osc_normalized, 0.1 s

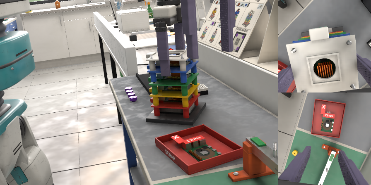R 601 -265 248, 0 0 -100, 91 42 0, 64. L 542 39 148, 0 0 -100, 37 93 0, 120. Base. Camera 510 -901 379, -7 95 -30, 99 4 -11

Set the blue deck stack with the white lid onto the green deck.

[0.000, 0.000, 0.000, 0.000, 0.000, 0.000, 0.00, 0.001, 0.000, -0.013, 0.000, 0.000, 0.000, -0.71, 0.000, 0.000, 0.000]
